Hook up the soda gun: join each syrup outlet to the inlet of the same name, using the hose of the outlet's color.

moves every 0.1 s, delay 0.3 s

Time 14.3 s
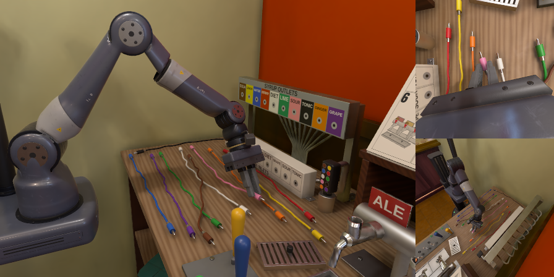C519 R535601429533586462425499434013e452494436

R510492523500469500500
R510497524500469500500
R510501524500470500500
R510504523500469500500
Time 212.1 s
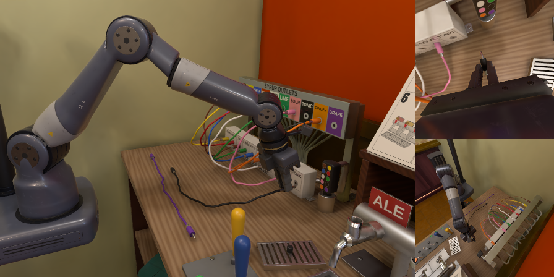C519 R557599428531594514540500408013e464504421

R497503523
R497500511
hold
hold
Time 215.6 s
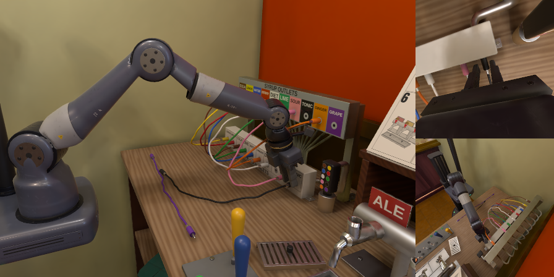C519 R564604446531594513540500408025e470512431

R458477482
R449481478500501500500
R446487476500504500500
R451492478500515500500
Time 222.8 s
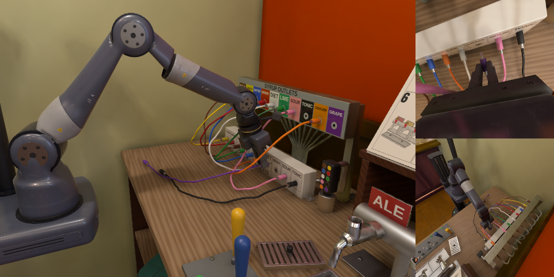C519 R547601465533593515541500409013e459501439

hold
hold
hold
R499499499
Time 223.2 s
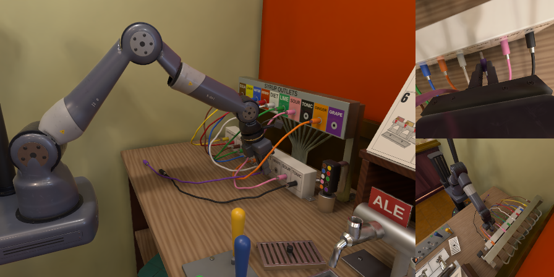C519 R549604467534593515540500409013e461503440

R498499499
hold
R499499499
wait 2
R502499500
R504499501
R505499502
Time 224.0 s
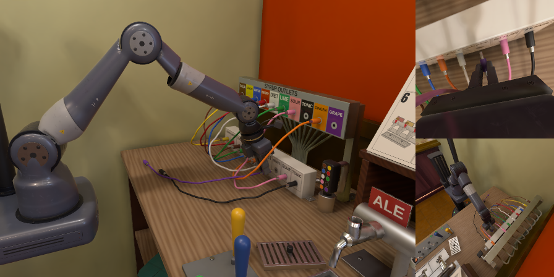C519 R549604467534593515540500409013e460503440

R504499502
R506499502
R507500503
R509499504
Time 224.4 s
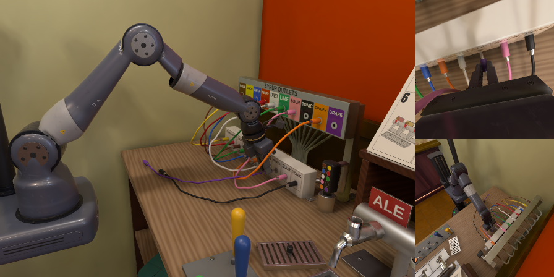C519 R551604467534593515540500409013e462504440

R510498505
R512498506501500498500
R513498506
R514498506
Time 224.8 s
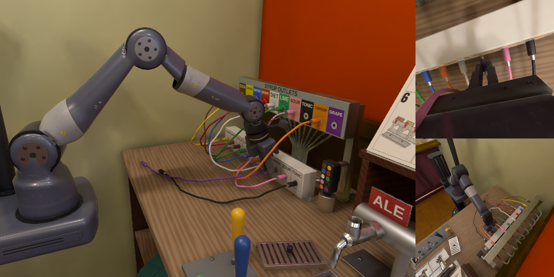C519 R553604468533593514540500408013e464507441

R513498506
R512498506502500496500
hold
hold
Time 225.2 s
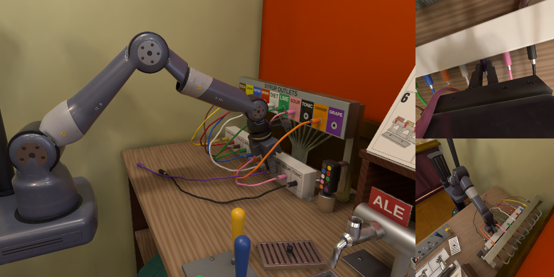C519 R555604469532594514540500408013e465509442

R504498502
R497498499501500497500
R496498499
R496498499
hold
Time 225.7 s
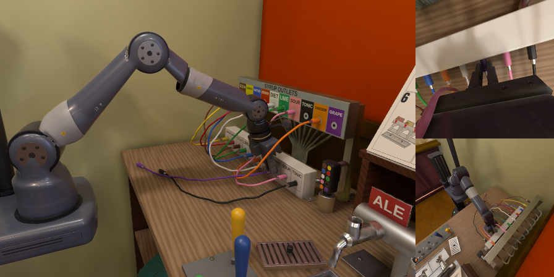C519 R555604469533593514540500408013e464507441

hold
R497498499500499500513
R498498500
hold
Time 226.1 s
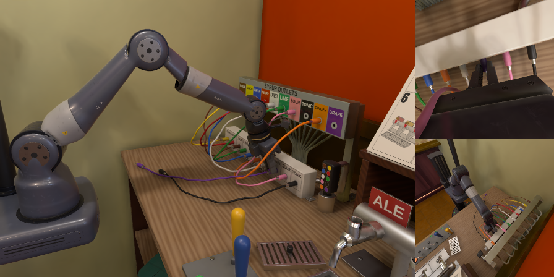C519 R555604469534593514540499408013e464507441

hold
hold
hold
hold
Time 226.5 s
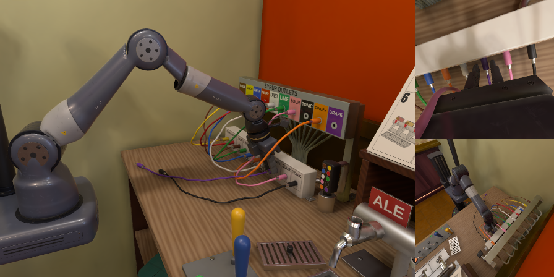C519 R554604469534593514540499409026e464507441

hold
R495490497
R490478494
R484464491
R480454488
R477449484
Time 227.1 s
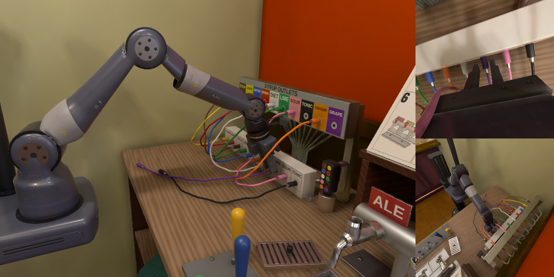C519 R552600468534593514540499409026e461504440

R473451481
R463463480501498500500
R453473480501495499500
R447484483501486498500
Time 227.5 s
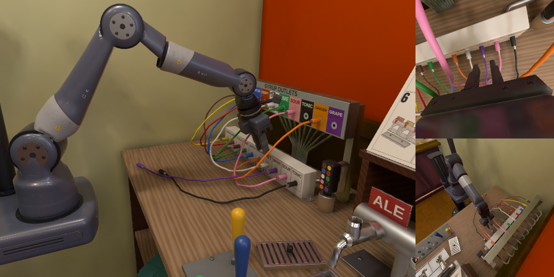C519 R543580462534593515540499409026e447491435

R444492487501476498500
R443499494502471498500
R443504501503470497500
R444507509503470497500
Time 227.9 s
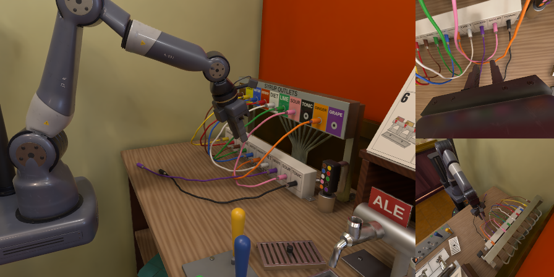C519 R521572454533592523558500419026e427480428

R446509516503470498500
R450510523504470499500
R453511527504470499500
R454513530504469499500
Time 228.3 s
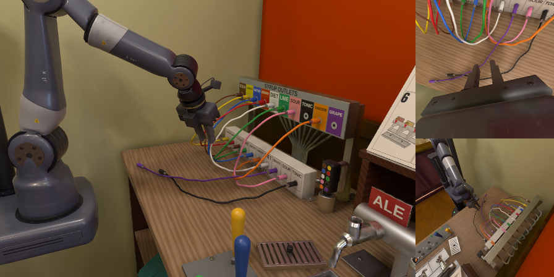C519 R496574458523589540588499452026e413476425

R455514532504469500500
R457513532504470501500
R457513532505470501500
R457515532505470501500
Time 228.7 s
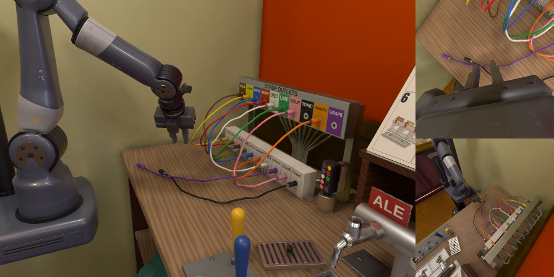C519 R476580471502586551600500496026e411475426

R459515531504471502500
R459517530503471502500
R461520529503471502500
R467523525503477502500
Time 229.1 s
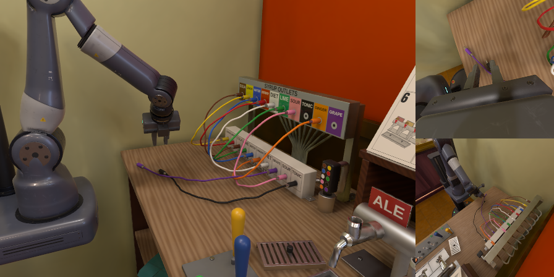C519 R457586485477582552592500540026e416477431

R474525520502483502500
R485521511501491501500
R493516505501497501500
R497509502
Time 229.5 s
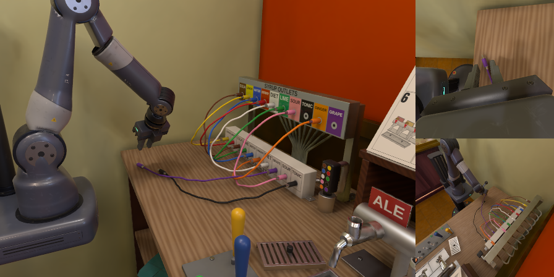C519 R442595495458580544572500569026e425481442

hold
hold
hold
hold
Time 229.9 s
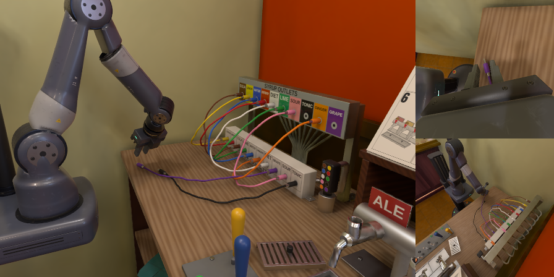C519 R440600497456579543570500571026e428483445

hold
R501499499
hold
R501500499
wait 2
R499503499500500500494
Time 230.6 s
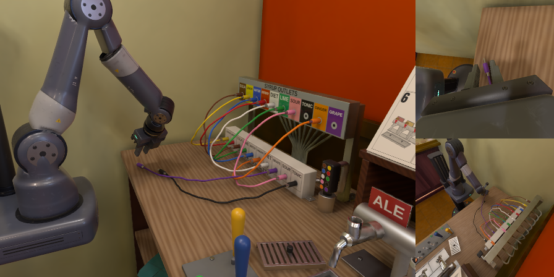C519 R441600497456579543570500571026e429483445

R499508499500499500500
R499515498
R499519498500498500500
R498518498
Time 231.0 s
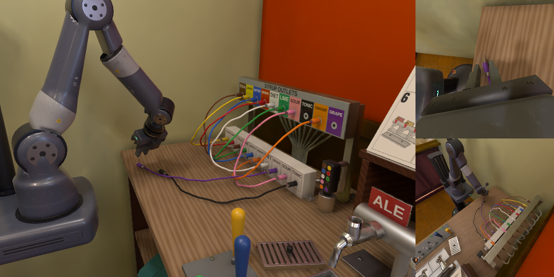C519 R441602497456579543570500572020e430484446

R499515498
R499510498
R499506498
R499503499
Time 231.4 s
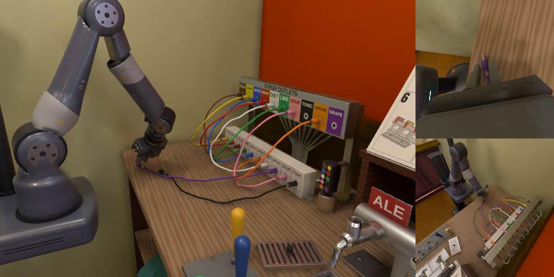C519 R440609496455579542569500573020e435488450

hold
hold
R500499499500500500480
hold
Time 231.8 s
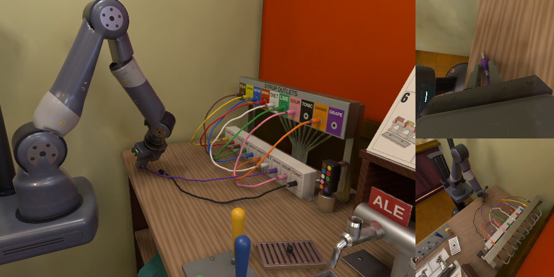C519 R440611496455579542569500573020e437489451

hold
hold
hold
hold
R500489499
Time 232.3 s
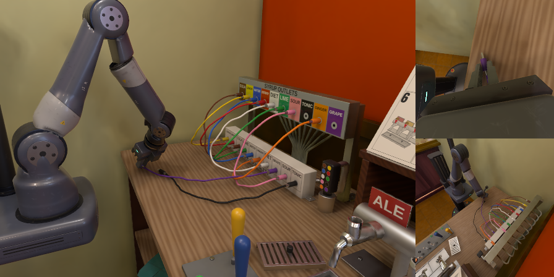C519 R440611496455579542569501573013e437489451

R502477498500501500500
R511465493500505499500
R520456487500509500500
R529456481500514501500
R537459477500519500500
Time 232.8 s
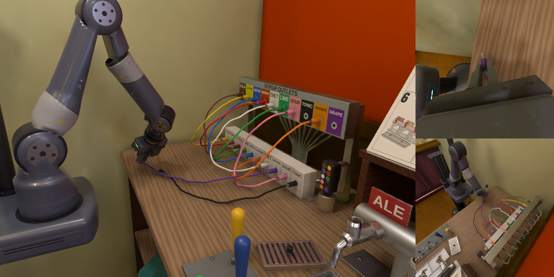C519 R442602495457579543571500570013e430484445

R541463475500522500500
R543465474500523500500
R545467472500523500500
R547469471500522500500
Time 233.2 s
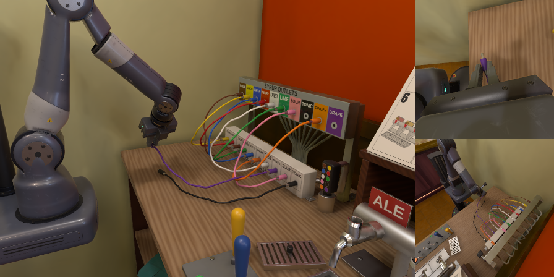C519 R457584486470579553587500549013e420478432

R547472471500522500500
R547473471500522500500
R549474470500523499500
R550476469500523499500
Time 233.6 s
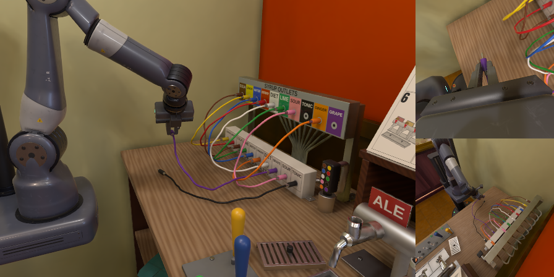C519 R477571474489579561599501517013e416476426

R550478469500523500500
R552479468500523500500
R552481467500523499500
R551483467500523499500
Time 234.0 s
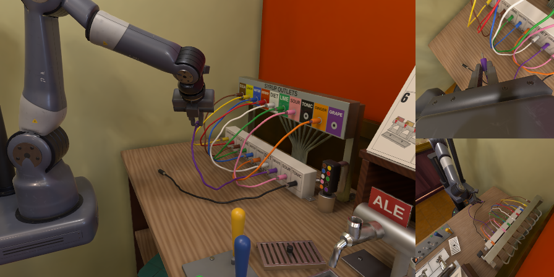C519 R499560460510579561598501482013e417476423

R552483467500524500500
R553483467500524500500
R553484467500523499500
R554486469500523499500
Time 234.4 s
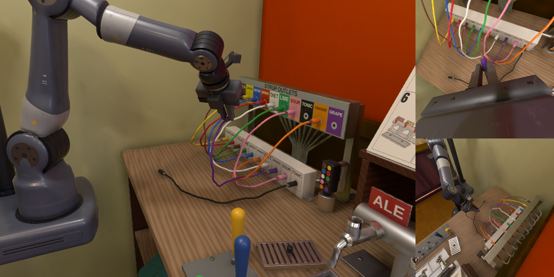C519 R522552446531579553586501449013e425479421

R557491474499523500500
R559497480499523500500
R556508493500521499500
R553518505500518499500
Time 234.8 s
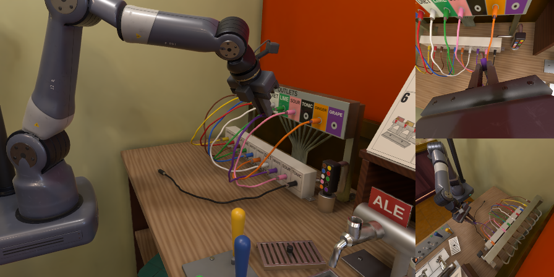C519 R543547434545579541567501425013e433482419

R545521514500511499500
R538519516500505499500
R527511513500502499500
R517505510
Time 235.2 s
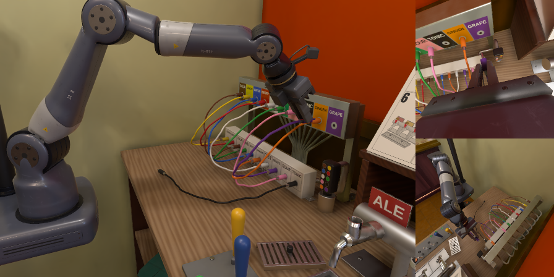C519 R570553433555579526541501409013e453494421

R507500505
hold
hold
hold
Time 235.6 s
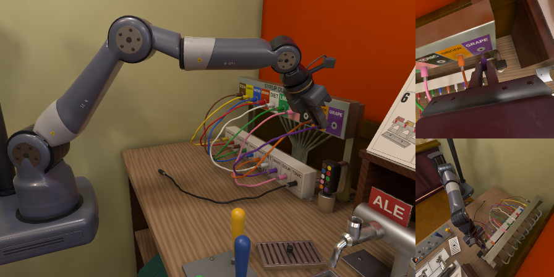C519 R579556437556579525540500408013e461501422

hold
hold
R498499500
R497499500
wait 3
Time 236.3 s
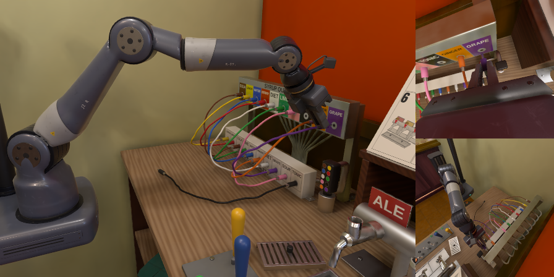C519 R578556437556579525540500408013e461501423

R502500501499500500500
R505501502
R505501502
R504500502
R505499502
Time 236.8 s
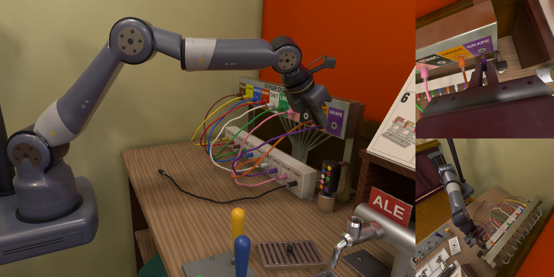C519 R580556437556579524540499408013e462502423

R507498503
R508499505
R510499506
R511499506501499498500
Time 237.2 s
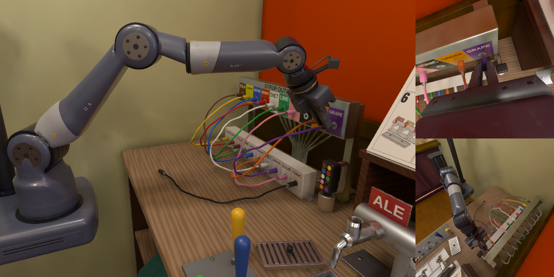C519 R582556438556580524540499408013e465505423

R513499507
R513499507
R512499507
hold
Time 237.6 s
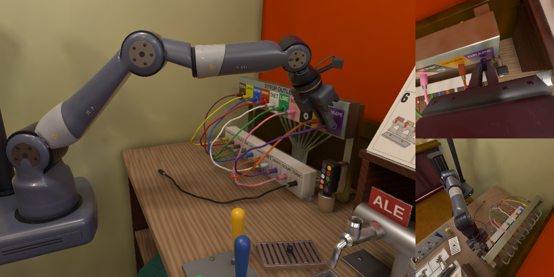C519 R584556439555580524540500408013e468509424

hold
hold
R504500503501500497500
R497500500
R496500500
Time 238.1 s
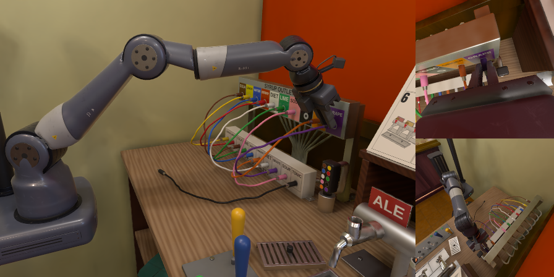C519 R584556439554581524540500408013e469510424

R496499500500499500500
hold
hold
R497499501500499500512
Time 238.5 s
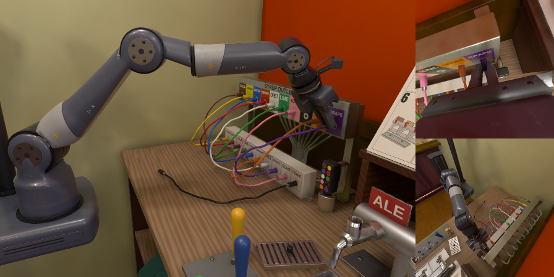C519 R584556439557579524540499408013e466507424

R498499501
hold
hold
hold
